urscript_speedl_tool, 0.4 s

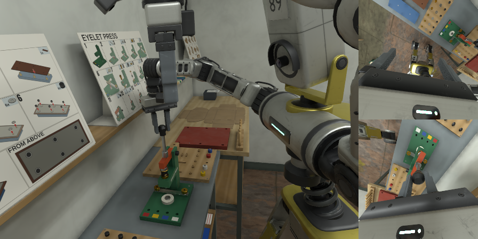R -84 304 729, 0 100 0, -92 0 -39, 31. L -21 81 382, 0 100 0, -4 0 100, 110. Base. Camera 1429, -3 35 94, 100 8 0

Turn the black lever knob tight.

speedl(in_tool([0.000, 0.000, 0.001, 0.00, 0.00, 2.16]), a=5) # right
rq_move(198) # right
speedl(in_tool([0.000, 0.000, 0.000, 0.00, 0.00, 0.00]), a=5) # left
rq_move(0) # left
set_base([0.000, 0.000, 0.000])
